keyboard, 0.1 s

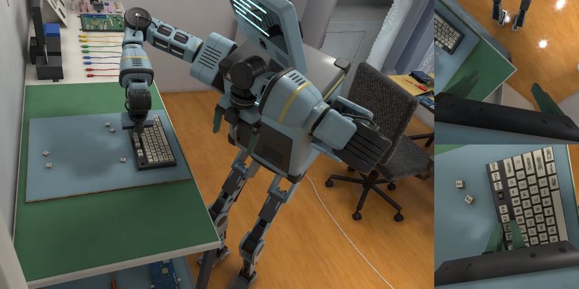R -180 873 1079, -11 95 30, 94 0 34, 18. L 139 600 773, 0 100 0, 77 0 -64, 110. Base. Camera 925, 10 63 77, 99 -16 0

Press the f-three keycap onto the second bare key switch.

R> a1 r3 s1 z12
